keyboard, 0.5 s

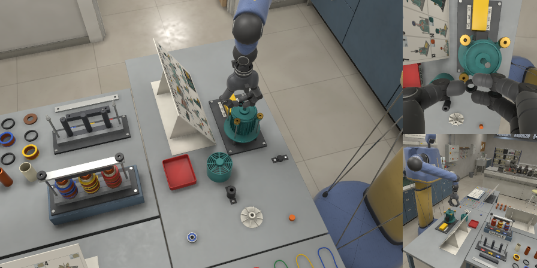R 143 1102 871, 3 100 1, 96 -3 26, 8, tips 0 -18 158, 15 13 160, -15 13 160. Base. Camera 1357, 0 83 56, 100 0 0

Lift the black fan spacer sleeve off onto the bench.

> a61 f47 s92 x2
